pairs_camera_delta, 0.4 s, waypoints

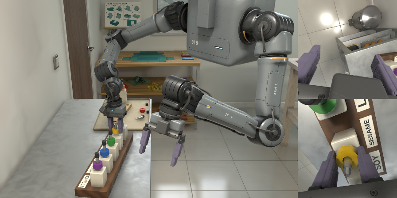R -153 142 1438, 1 93 36, -95 -10 29, 36. L 28 170 935, -26 95 16, -89 -30 33, 94. Camera 1640, -1 -93 -36

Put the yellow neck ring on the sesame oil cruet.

R: position x=+0 y=+2 z=+1 rotation rx=+0.8 ry=+45.2 rz=+17.9 grip=-10 | L: position x=+0 y=+0 z=+0
